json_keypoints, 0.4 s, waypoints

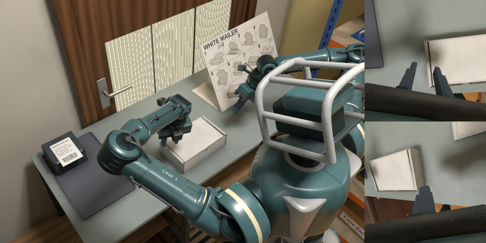R 412 -180 138, 19 38 -91, 10 -93 -36, 0. L 449 107 127, 24 1 -97, -30 -95 -8, 36. Base. Camera -208 584 1059, 54 -44 -72, -63 -78 1
{"right": {"points": [389.6, -225.4, 247.3, 411.2, -170.9, 142.1, 413.3, -189.4, 134.9]}, "left": {"points": [419.9, 105.7, 243.6, 440.6, 79.9, 124.9, 457.2, 133.2, 129.5]}, "base": [0.0, 0.0, 0.000]}

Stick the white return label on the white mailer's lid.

{"right": {"points": [389.8, -225.4, 247.4, 411.5, -170.9, 142.3, 413.6, -189.6, 134.9]}, "left": {"points": [467.6, 242.0, 241.6, 502.9, 230.7, 124.1, 533.5, 273.9, 142.4]}}
